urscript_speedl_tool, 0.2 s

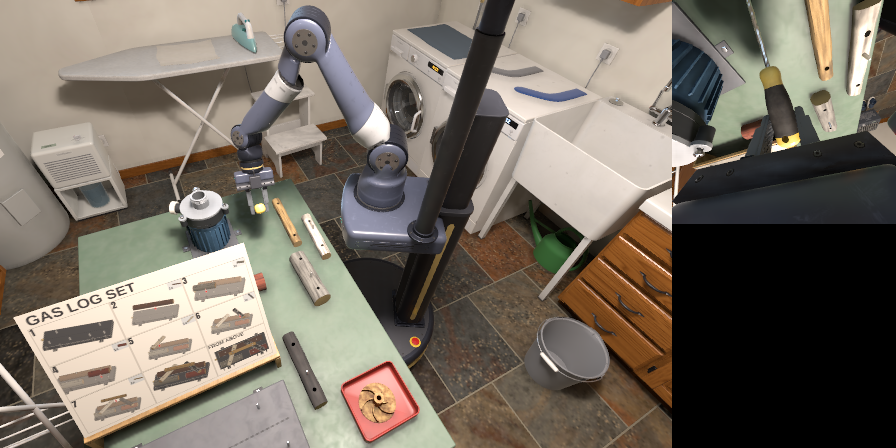R -201 794 783, 12 90 -42, 95 1 31, 33. Base. Camera 1724, 3 74 68, 100 -5 0

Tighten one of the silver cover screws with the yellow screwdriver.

speedl(in_tool([0.049, -0.017, -0.142, 0.14, -1.04, 0.20]), a=5)
rq_move(254)
set_base([0.000, 0.000, 0.00])
